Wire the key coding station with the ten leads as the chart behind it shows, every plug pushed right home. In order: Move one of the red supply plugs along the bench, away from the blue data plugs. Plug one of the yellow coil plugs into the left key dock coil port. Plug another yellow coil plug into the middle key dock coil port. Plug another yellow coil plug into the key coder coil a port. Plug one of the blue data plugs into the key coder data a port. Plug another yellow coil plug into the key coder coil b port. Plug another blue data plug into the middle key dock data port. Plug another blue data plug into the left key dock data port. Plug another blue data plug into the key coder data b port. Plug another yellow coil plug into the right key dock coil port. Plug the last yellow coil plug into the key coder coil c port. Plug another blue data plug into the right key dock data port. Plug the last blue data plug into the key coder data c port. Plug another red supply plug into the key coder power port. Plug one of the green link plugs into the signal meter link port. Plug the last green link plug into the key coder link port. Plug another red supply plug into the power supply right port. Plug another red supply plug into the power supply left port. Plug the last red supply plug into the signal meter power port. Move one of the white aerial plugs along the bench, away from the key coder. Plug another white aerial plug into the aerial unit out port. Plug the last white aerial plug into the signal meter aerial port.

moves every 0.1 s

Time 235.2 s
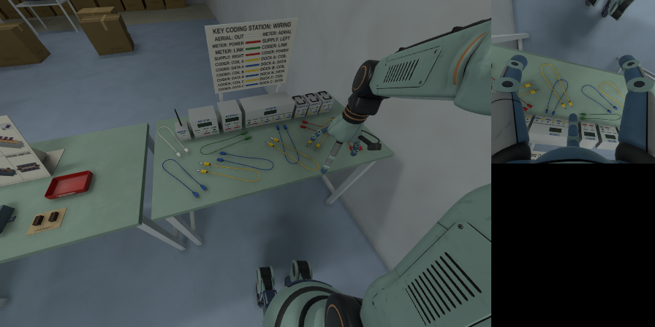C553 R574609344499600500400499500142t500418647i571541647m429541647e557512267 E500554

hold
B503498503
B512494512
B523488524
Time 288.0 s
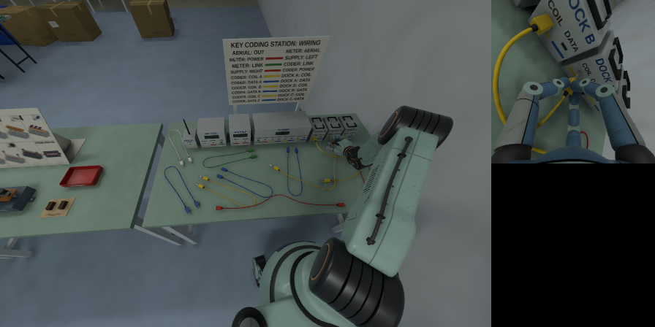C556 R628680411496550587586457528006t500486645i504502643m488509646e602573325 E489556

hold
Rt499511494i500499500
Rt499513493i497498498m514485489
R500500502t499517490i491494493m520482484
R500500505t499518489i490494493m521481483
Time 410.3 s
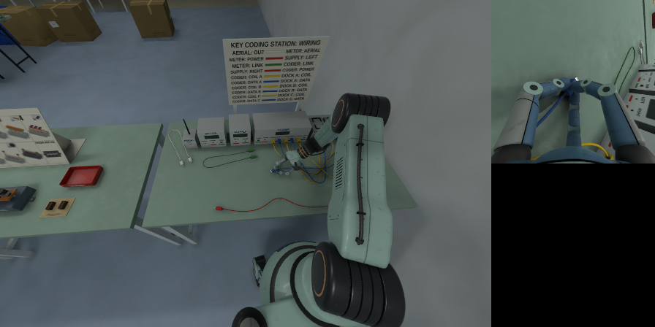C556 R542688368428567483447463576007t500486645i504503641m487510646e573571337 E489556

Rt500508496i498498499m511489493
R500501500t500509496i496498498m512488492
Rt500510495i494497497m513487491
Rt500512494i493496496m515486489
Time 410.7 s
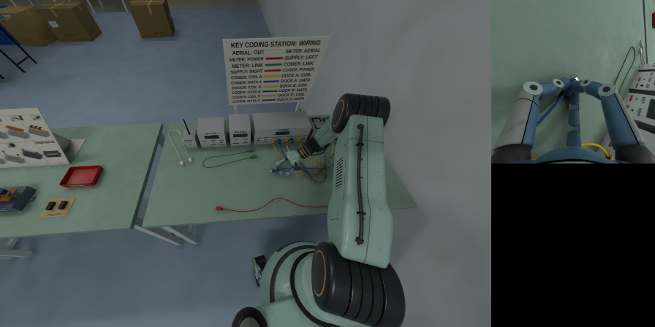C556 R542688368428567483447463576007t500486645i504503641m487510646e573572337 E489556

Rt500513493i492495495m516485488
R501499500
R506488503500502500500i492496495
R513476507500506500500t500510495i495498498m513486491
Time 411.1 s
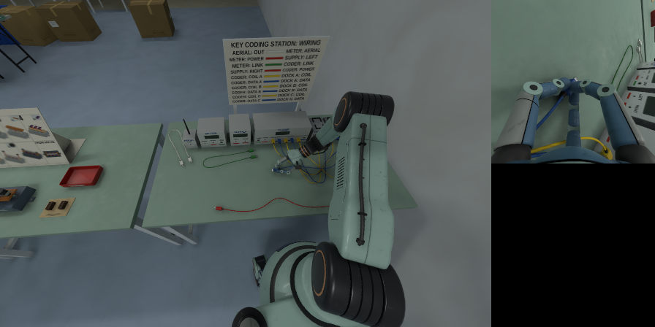C556 R544685369427567484449463578006t500486645i503502641m487509646e574570336 E489556

R522468513500516501500t500508496i499500500m510488493
R528467519500526501500
R531471521500531502500m510487492
R529479521500532502500
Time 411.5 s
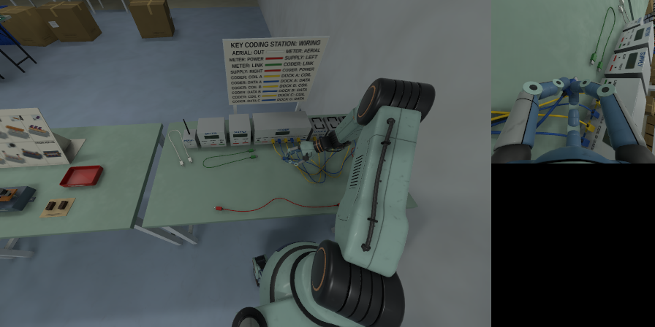C556 R556672378425565513483462591006t500486645i503502641m487509646e581558329 E489556

R527486521501532502500t500510495m511487491
R525490520501532502500
R524495519501532502500t500511494i497499498m513485490
R523498519501532501500t500513493i496498497m514484489
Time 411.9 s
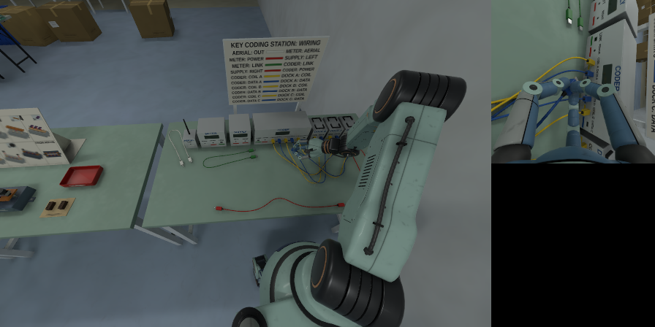C556 R567668388439563547528462588006t500486645i503502641m487509646e584552324 E489556

R523500519501532501500i495497497m515484488
R523503519502533501500
R524506521502532500500m515483488
R526509523502532500500
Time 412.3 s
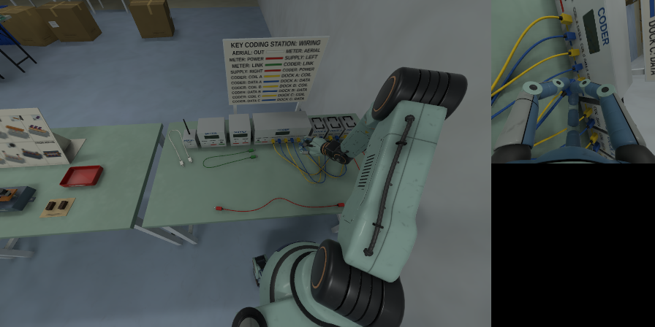C556 R579670397467561572566461564006t500486645i503501641m487508646e583550324 E489556

R525514526502532500500
R524519528502531500500
R517521525501522500500
R508519519501511499500t499514493i496498498
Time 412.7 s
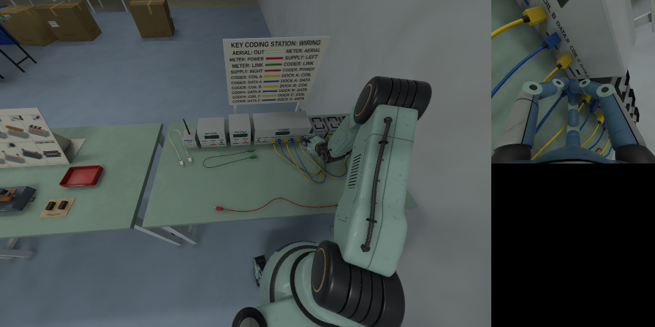C556 R589678408495560580585461535006t500486645i502501641m487508646e579557330 E489556

R503512510501504499500
hold
R499500501t499512494i500501500m513484490
Rt499510495i504502502m510486492
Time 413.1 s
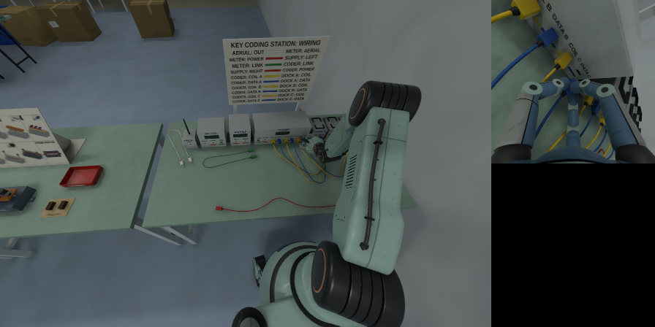C556 R590679409497560580586460533006t500485645i503501641m486508646e578561332 E489556

Rt499511495
Rt499511495
Rt499508496i498499499m509490494
R499500502498498500500t500506497i499500500m507492495
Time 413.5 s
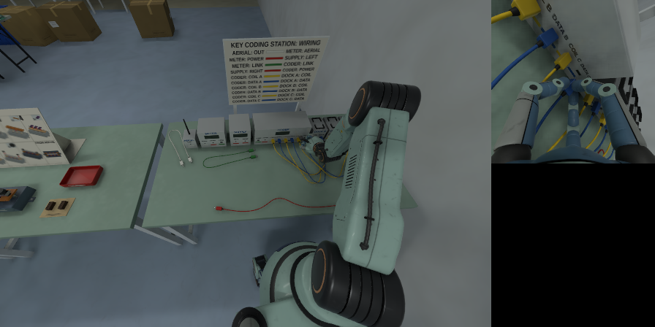C556 R589679409497560580586460533008t500485645i505503642m487508646e578561332 E489556

R499500506496493499500
R499500508495491498500
R500500506
R500500503499498500500
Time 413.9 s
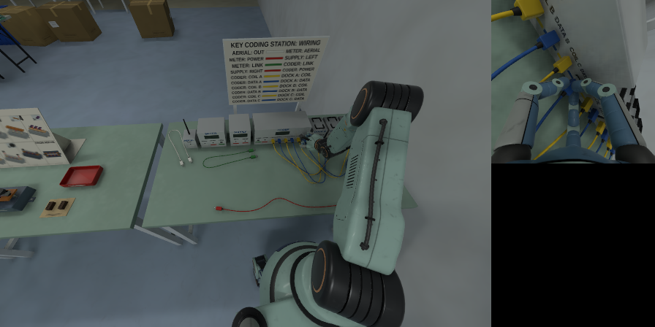C556 R589680412491564576581461543008t500485645i505503642m487509646e579561331 E489556

R500501502
R500501503
R500501504
R500500504
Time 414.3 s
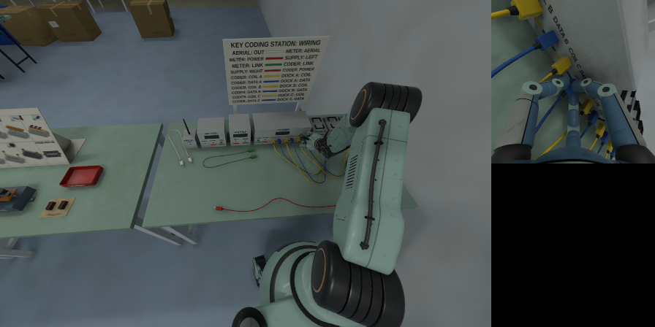C556 R589680413490564576581461543008t500485646i505503642m487509646e579562332 E489556

R500500502
Rt500508496i499499499m508490495
Rt499510495i497498497m510489493
Rt500508496i499499499m508490495
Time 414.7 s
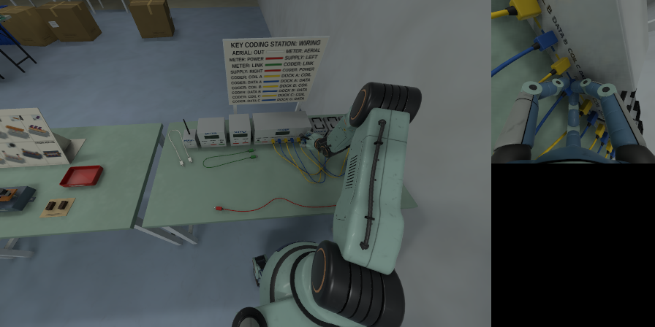C556 R589680414490564576581461543007t500485645i504502641m487509646e579562332 E489556

R500500501t499512494i496498497m512487491
R500500503501500500500t499518490i489493492m520482485
R499500504t499522487i484491487m525479480
R499501505501500500500t499524485i482490485m527478477
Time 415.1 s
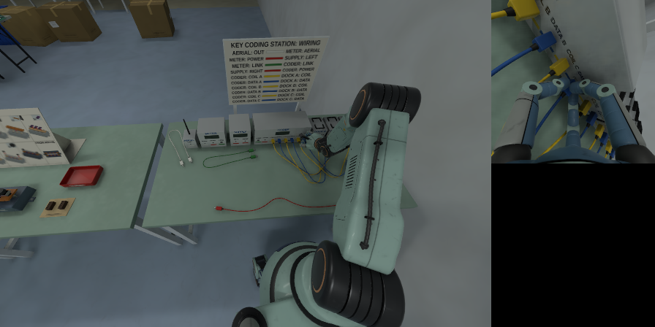C556 R589680414490564577581461543005t500486645i502501640m487508645e579562332 E489556

R499501506t499524485
R500501507t499524485i484491487
R500501507t499524484i485491488
R499502508
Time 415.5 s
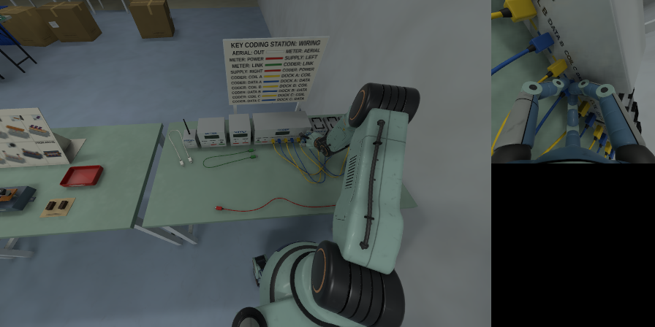C556 R589679416490563577581461543004t500486645i501500639m486507645e579562333 E489556

R499502508
Rt499524485i486492489m528480476
hold
hold
R500502501t499525485i487492490
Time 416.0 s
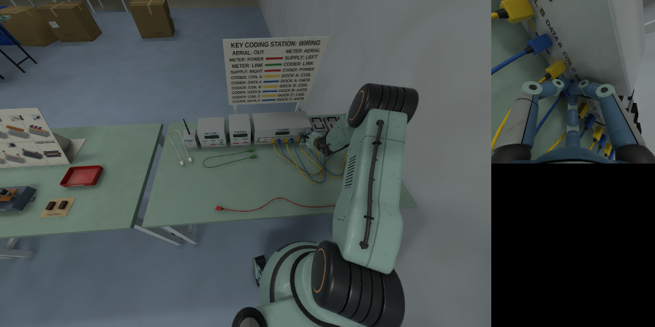C556 R589680416490563577581461543004t500486645i501500639m486507645e579563333 E489556

R500502498t499525484
R500502498
R500501498
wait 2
R500500500500500500500t499525484m528478475
